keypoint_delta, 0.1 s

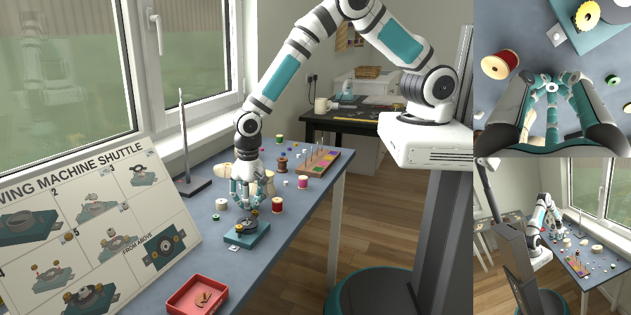R 23 485 894, 0 100 0, -86 0 51, 18, tips 0 -17 146, 15 -5 146, 9 13 146, -10 14 146, -16 -5 147. Base. Camera 506, -1 35 94, 100 3 0

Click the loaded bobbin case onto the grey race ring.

R500500500487500508513500492t500508496i488504493m493491494r508490494l512504493 B500500500
